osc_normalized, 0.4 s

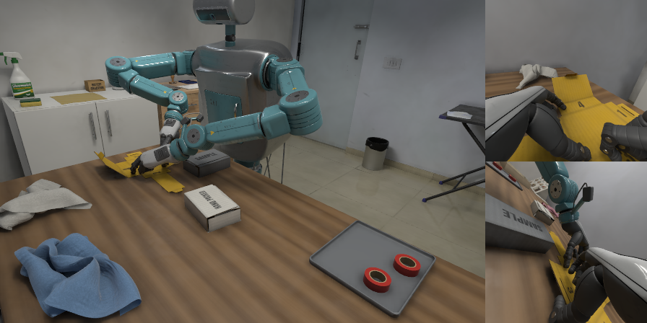R 428 16 7, 23 15 -96, 81 51 28, 31, tips 16 15 107, 16 78 108, 6 44 75. L 526 49 13, -16 -68 -72, -97 23 -1, 56, tips 19 2 124, 16 -95 125, 6 -43 74. Base. Camera 948 803 408, -69 -60 -40, -67 74 3

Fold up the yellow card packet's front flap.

[0.021, -0.018, 0.025, 0.007, -0.021, 0.069, 0.35, 0.000, 0.000, 0.000, 0.000, 0.000, 0.000, 0.000, 0.000, 0.000, 0.000, 0.000, 0.000, 0.000, 0.000, 0.000, -0.09, -0.014, -0.008, -0.003, -0.006, 0.006, -0.003, 0.000, 0.000, 0.000, 0.000, 0.000, 0.000]
